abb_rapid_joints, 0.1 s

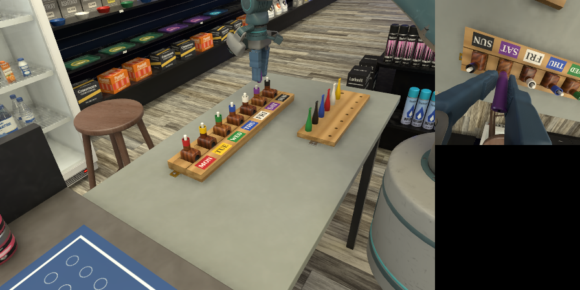R joints 7 53 68 1 61 -24, 715 -82 130, -2 2 -100, -28 96 3, 20. Torso joints 248. Base. Camera -75 642 559, 69 -47 -55, -60 -80 -8
MoveAbsJ [7.2,52.9,67.6,1.3,60.5,-24.3], vmax, fine, tool0;
g_MoveTo 19.7;
Set_torso [248.1];
Set_base [0.0,0.0,0.0];

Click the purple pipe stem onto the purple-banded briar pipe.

MoveAbsJ [7.0,54.2,65.6,1.8,60.9,-24.3], vmax, fine, tool0;
g_MoveTo 0.3;
Set_base [0.1,0.0,0.0];
